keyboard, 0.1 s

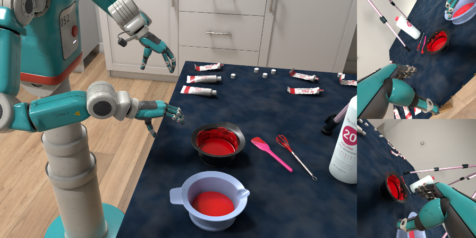R -27 470 646, 44 89 5, 85 -44 28, 56, tips 10 -2 82, 14 64 82, 3 65 83, -8 64 81, -18 65 70. L -56 421 834, 0 100 0, -98 0 19, 63, tips 10 8 81, 14 -69 82, 3 -70 83, -8 -70 80, -19 -69 68. Camera 601, 0 57 82, 100 0 0

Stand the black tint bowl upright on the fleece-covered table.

esc
